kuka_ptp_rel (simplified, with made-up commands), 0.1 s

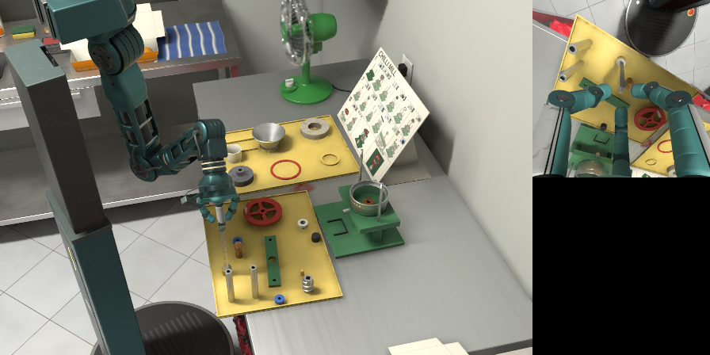R joints 59 0 136 -32 -106 -145, 176 -274 213, 0 0 -100, 37 93 0, 30, tips 0 -23 152, 20 12 152, -20 12 152. Torso joints 839. Base. Camera -313 -1377 1356, 38 66 -64, 85 -53 -4

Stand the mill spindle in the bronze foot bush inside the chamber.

PTP_REL {A1 -0.03, A2 -1.00, A3 -1.56, A4 0.27, A5 2.15, A6 1.38}
GRIP(30.5)
